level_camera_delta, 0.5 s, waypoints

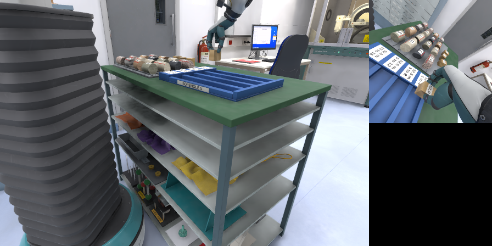R 139 63 944, 0 100 0, -64 0 76, 24, tips 15 27 124, 23 67 125, 6 66 125, -10 43 56, -22 42 51. Base. Camera 1060, 0 41 91, 100 -1 0

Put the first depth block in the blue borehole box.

R499512499500500500485t502532487i498484494m499483493r500500500l500500500 B500500500
